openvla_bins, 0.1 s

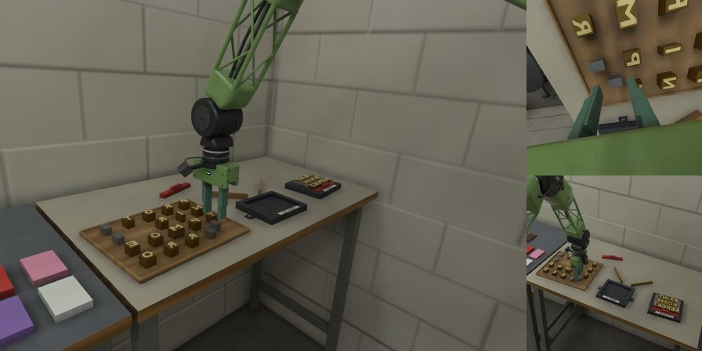R -122 97 809, -8 95 31, -79 -25 56, 40. Base. Camera 395, 8 -95 -30

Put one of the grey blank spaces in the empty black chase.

128 134 130 128 128 128 99 128 128 128
